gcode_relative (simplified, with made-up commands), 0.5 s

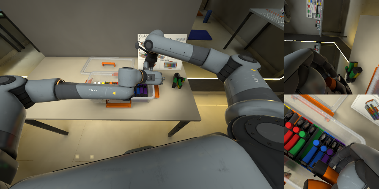R 539 -123 210, -66 28 -70, 70 -11 -71, 51, tips 16 9 124, 26 78 125, 6 76 125, -14 42 57. L 482 -167 238, 64 -30 -70, 34 94 -9, 28, tips 16 -24 123, 26 -69 124, 6 -66 125, -13 -40 66. Base. Camera 121 -15 661, 55 -11 -83, -20 -98 0

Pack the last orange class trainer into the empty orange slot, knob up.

T1 G91 G1 X0.0 Y0.0 Z0.0 A0.0 B0.0 C0.0 S35.1
T1 M100 (thumb) -0.8 -0.1 -0.9
T2 G91 G1 X1.8 Y-1.0 Z-1.1 A0.0 B0.0 C0.0 S16.0
T2 M100 (thumb) 0.0 -4.7 0.2
T2 M100 (index) -0.5 5.0 0.0
T2 M100 (middle) 0.0 2.7 -0.6
